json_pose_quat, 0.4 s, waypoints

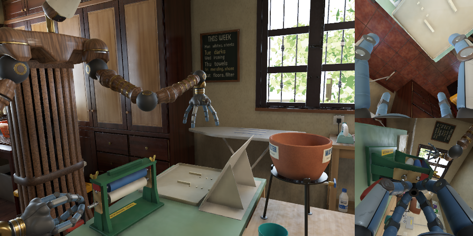R 556 -328 160, 12 99 -3, 54 -4 84, 17, tips 0 -19 179, 19 0 178, 0 18 179, -18 0 178. L 607 565 299, 0 0 -100, 4 -100 0, 195, tips 0 110 179, 110 0 179, 0 -110 179, -110 0 179. Base. Camera 1307 -862 596, -51 84 -17, 86 51 -4
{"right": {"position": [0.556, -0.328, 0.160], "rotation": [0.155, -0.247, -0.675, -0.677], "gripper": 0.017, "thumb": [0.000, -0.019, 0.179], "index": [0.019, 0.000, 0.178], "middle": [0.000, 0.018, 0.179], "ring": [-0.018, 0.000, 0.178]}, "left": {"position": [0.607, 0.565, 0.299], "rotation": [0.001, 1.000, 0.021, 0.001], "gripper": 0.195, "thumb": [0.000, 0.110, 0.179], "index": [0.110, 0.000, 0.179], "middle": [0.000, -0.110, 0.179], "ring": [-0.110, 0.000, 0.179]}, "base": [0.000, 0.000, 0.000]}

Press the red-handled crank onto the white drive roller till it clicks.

{"right": {"position": [0.556, -0.324, 0.126], "rotation": [0.145, -0.235, -0.677, -0.682], "gripper": 0.002, "thumb": [0.000, -0.009, 0.173], "index": [0.007, 0.001, 0.171], "middle": [0.001, 0.004, 0.172], "ring": [-0.004, 0.002, 0.170]}}
